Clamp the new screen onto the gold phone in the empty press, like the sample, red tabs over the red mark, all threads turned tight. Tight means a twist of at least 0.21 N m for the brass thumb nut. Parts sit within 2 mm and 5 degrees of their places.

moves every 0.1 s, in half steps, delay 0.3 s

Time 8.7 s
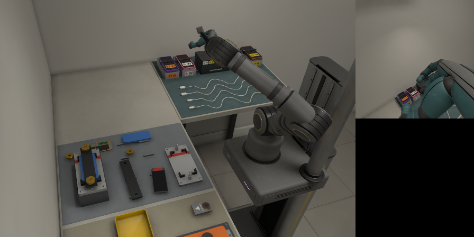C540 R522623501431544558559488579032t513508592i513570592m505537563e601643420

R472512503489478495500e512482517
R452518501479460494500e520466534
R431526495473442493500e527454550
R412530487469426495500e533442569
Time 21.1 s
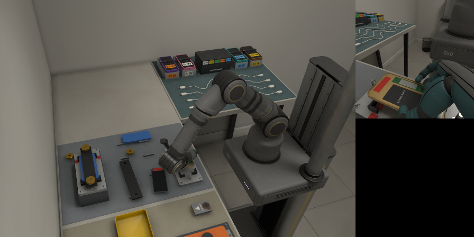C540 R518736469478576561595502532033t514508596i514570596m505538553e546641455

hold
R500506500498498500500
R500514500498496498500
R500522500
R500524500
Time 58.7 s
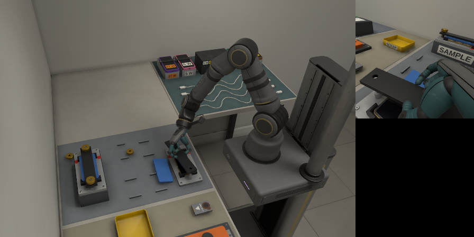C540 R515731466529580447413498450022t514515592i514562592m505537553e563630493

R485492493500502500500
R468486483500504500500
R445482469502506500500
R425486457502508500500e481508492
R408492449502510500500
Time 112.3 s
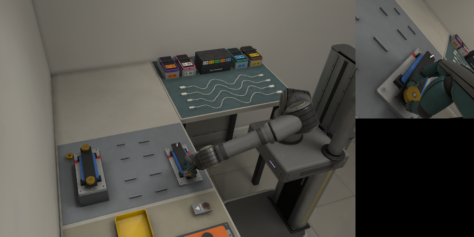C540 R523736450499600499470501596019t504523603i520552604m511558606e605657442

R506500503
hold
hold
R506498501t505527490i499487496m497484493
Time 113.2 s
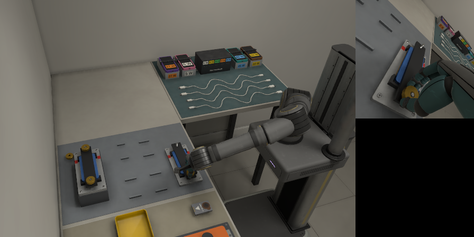C540 R523735451500600499490501599023t514521604i520556605m507558606e601660442

Rt500494499i500505499m500505499
Rt499490500i500512500m499510499
Rt499492501i501513500m498507500
Rt499496501i501506500
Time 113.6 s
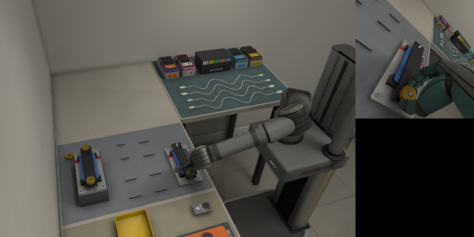C540 R524734451500600499490501600028t514519604i519559605m508561606e601660442

R498500502i501500500m499500500
R498498502i500497500
R498486502
R500474502
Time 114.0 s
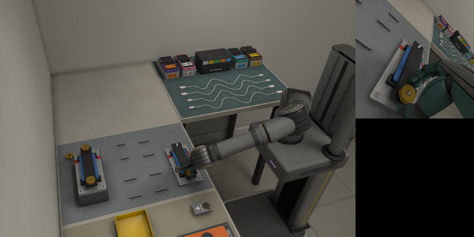C540 R524734451501600499490501600045t513511605i520569605m506568606e601660442

R500460502
R500458502
R498468502
hold
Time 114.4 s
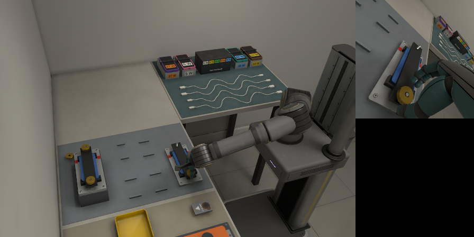C540 R524731451501600499490501600044t513511605i520568605m506568605e601658443

hold
hold
B501500500
B508500500
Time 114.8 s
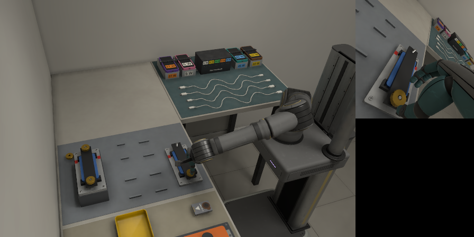C540 R524727451501600499490501600044t513511605i520568605m506568605e602656444

B520500500
B535500501
B549500501
B559500501
R498500500 B565500500
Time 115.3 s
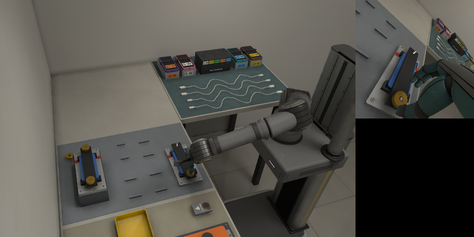C540 R520727450500600499490501600044t513511605i520568605m506568605e595656442

B566500500
B564499501
B557499501
B547500501
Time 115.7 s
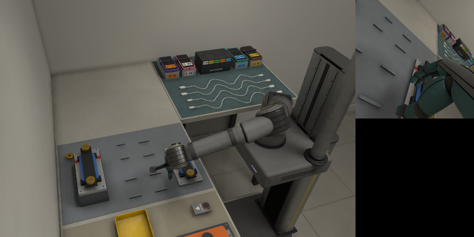C540 R498727442501600499490501600044t513511605i520568605m506568605e572656434

B534500500
B518500500
hold
hold
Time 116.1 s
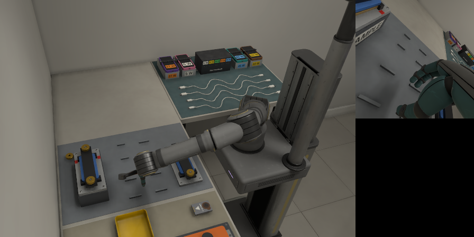C540 R477727435501600499490501599044t513511605i520568605m506568605e554656427

hold
hold
hold
hold
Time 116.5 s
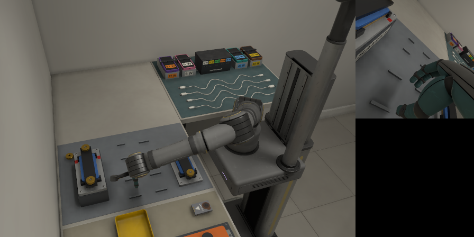C540 R475727434501600499490501599044t513511605i520568605m506568605e553656427

R498496502
R496476504500496504500
R493450509499490508500
R480424522497484512500
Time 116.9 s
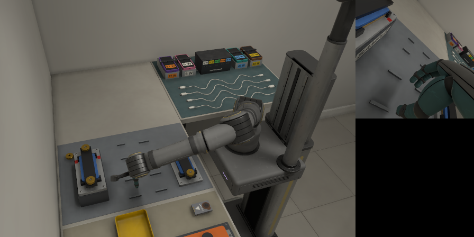C540 R475727434501600499490501599044t513511605i520568605m506568605e552656427

R462412540498478516500
R440416560498476518500
R425428574496474519500
R412446583496474519500
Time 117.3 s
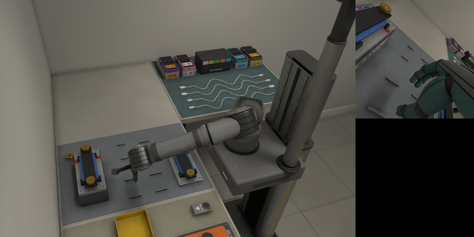C540 R472716437495600498482501598044t513511605i520568605m506568605e556650429

R407462590494474521500
R403478592494474521500
R401490593492474521500
R399502591492474519500
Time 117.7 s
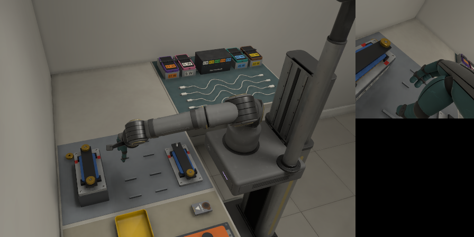C540 R455705451483598493465501594044t513511605i520568605m506568605e553644435

R396512589492474519500
R396522587490474519500
R396532585490474519500
R399548579488474519500
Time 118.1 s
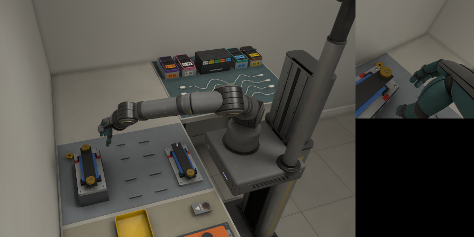C540 R440705465475596486453500588044t513511605i520568605m506568605e542642443

R401562570488474519500
R407580558486474518500
R414594545486474518500
R430606527485474516500
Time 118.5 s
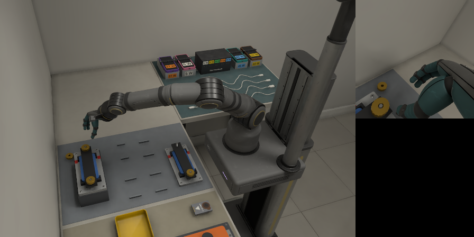C540 R420714479468591475438500578044t513511605i520568605m506568605e528645457

R443608512485476516500
R462596500487480513500
R475576494489486511500
R487546493493492507500
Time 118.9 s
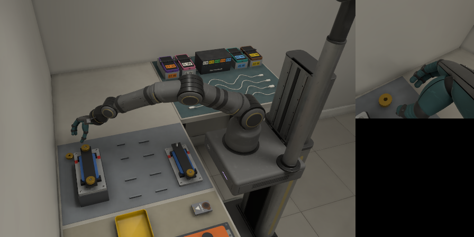C540 R409729483465587464428500569044t513511605i520568605m506568605e516656473

hold
R498506498
hold
hold
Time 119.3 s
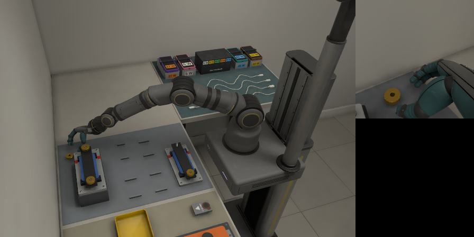C540 R406738482463583458424499565044t513511605i520568605m506568605e513663481

hold
hold
hold
R502500500
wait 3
R493506491
R486514483
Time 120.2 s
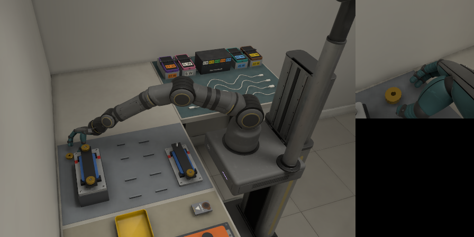C540 R406739482463583458424499565044t513511605i520568605m506568605e513663481

R479522474
R477524474
R480526478
R486524483
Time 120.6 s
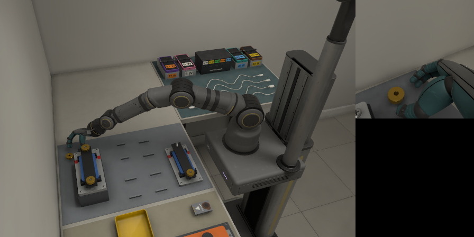C540 R404741480464583458424499565044t513511605i520568605m506568605e512666479

R491516489
hold
hold
Rt499502500i500497500m499497500
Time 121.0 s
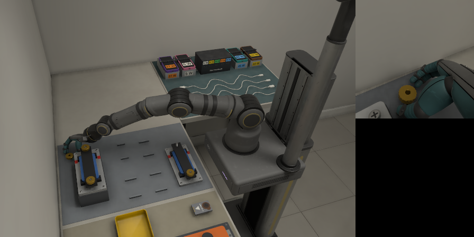C540 R401745477463583458424499565044t513511605i520568605m506568605e510673477

Rt499508500i500492500m500492500
R502504500t500512500i500488500m500488500
Rt500508500i500492500m500491500
R502504500t500504499i500498500m499498500
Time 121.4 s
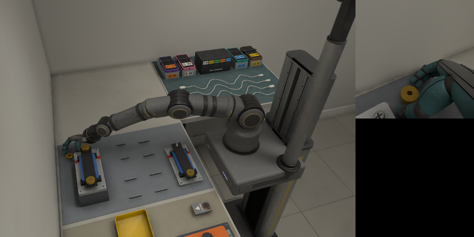C540 R401745477463583458424499565039t513513605i520565605m506566605e510674476

Rt501508498i500497499m499497499
Rt501513496i499494498m499494498
Rt501512497
R502502502t501511497i499493498m499493498
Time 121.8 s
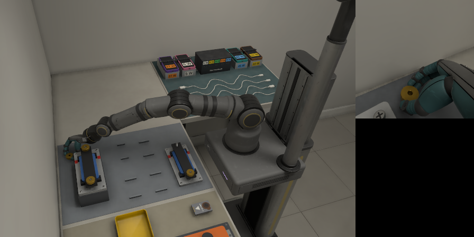C540 R401745476463583458424499565025t513520604i520558605m506559605e510674476

R502494502
R502482502
R500462502
R500444500t500507499i500496500m500496500
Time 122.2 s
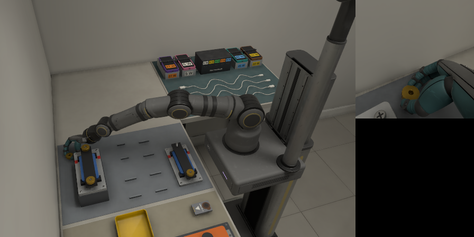C540 R401745476463583458424499565023t513522604i520557605m506558604e510673476

R500432500
R502424500t500509498m500496499
R500418502t501511497i499495498m500495498
R500416500t501513497i499494498m500494498
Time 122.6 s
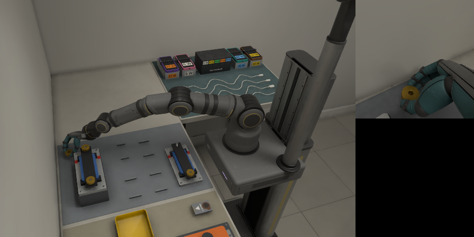C540 R401737476463583458424499565024t513521604i520557605m505558605e512668476

R500418500t501512497
R500422500
R500432502
R500446502
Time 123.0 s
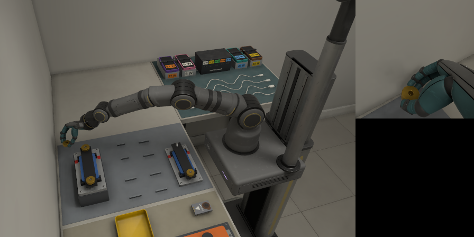C540 R401723476463583458424499565023t513521604i520557605m505558605e514661475

R500468500
R500484500
hold
hold
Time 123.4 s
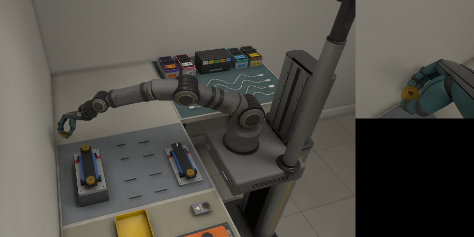C540 R401713477463583458424499565023t513521604i520557605m505558605e516657475

hold
B499500500
B493502500
B481507500
B467512500
B454516499
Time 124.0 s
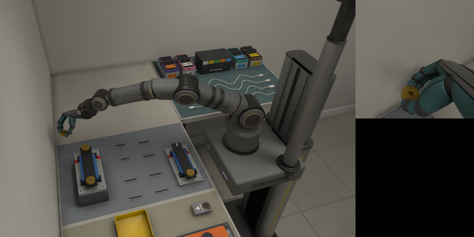C540 R401713477463583458424499565023t513521604i520557605m505558605e516656475

B445519499
Rt500507498i499497499m500496498 B439521499
B437522500
B438521500
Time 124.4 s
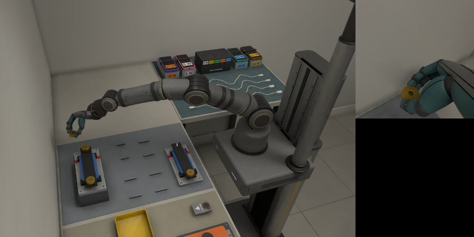C540 R416713477463583458424499565023t513521604i520557605m505558605e534656475

B443519500
B451516500
B463513500
B477508500
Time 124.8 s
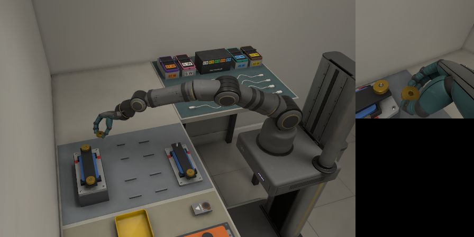C540 R442713477463583458424499565024t512521604i519557605m506558604e559656475

hold
hold
hold
hold
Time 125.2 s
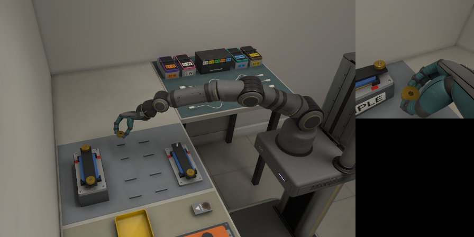C540 R457712477463583458424499565024t512521604i519557605m506558604e571657475

hold
hold
hold
R519490506
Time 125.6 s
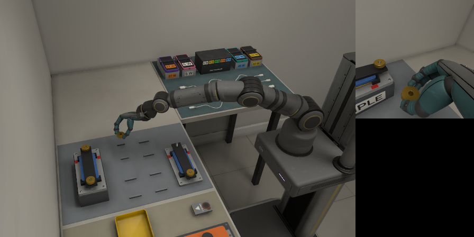C540 R456713477463583458424499565024t512521604i519557605m506558604e570656475

R541484510502500498500
R572480519
R597486522504500496500
R617494528504500496500t501510498i500496499
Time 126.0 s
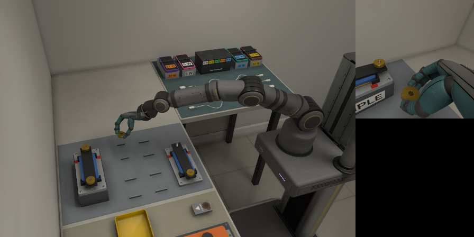C540 R458712478463583458424499565024t512521604i519557605m506558604e572653475

R628504529504498496500t501511498i500495499m500495499
R632514531504498496500t501512497
R630522531505498493500m500494498
R626534529t501512497i499494499m500493498
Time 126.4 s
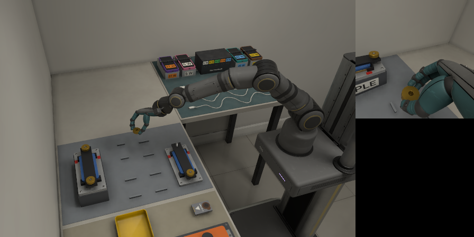C540 R476710482465584460424499565023t512521604i520557605m506558604e584637477

R619546528505500493500
R605562527503500494500
R587570521
R558568514502498496500t501510498i499495499m499494498
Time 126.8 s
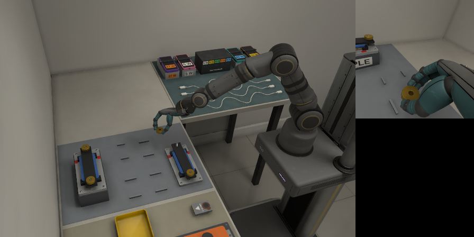C540 R498716487467586462424499565023t512521604i520557605m506558605e596627484

R533558507t500508499i499496499m499495499
R512538503502500498500
Ri500496499
Rt501509498
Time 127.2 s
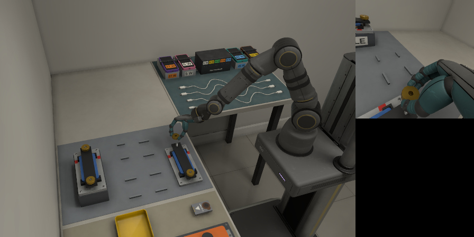C540 R511727490469588463423500564023t512521604i519556605m505558605e597627490

hold
hold
hold
hold
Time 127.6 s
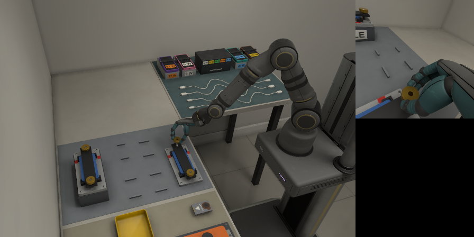C540 R511730490469588463424500564023t512521605i520556605m505558605e596628490

R498498502
hold
hold
R498500500
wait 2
